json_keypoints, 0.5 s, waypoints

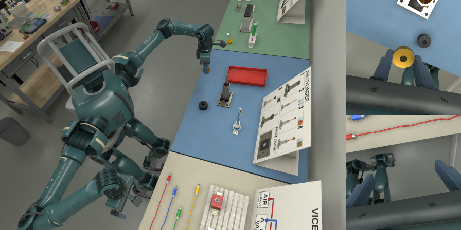R 303 -373 1045, 0 0 -100, 0 -100 0, 110. L 453 340 1081, 1 0 -100, 13 -99 0, 37. Base. Camera 630 -493 1844, -28 53 -80, 95 29 -14
{"right": {"points": [303.3, -372.6, 1165.2, 303.2, -307.5, 1045.3, 303.3, -437.5, 1045.2]}, "left": {"points": [451.8, 340.2, 1200.6, 457.0, 312.1, 1080.6, 449.4, 368.3, 1080.6]}, "base": [0.0, 0.0, 0.000]}

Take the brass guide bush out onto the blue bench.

{"right": {"points": [303.4, -372.5, 1165.1, 303.4, -307.5, 1045.1, 303.4, -437.5, 1045.1]}, "left": {"points": [428.1, 342.3, 1065.4, 430.0, 331.9, 945.4, 427.3, 351.9, 945.3]}, "base": [0.0, 0.1, 0.000]}
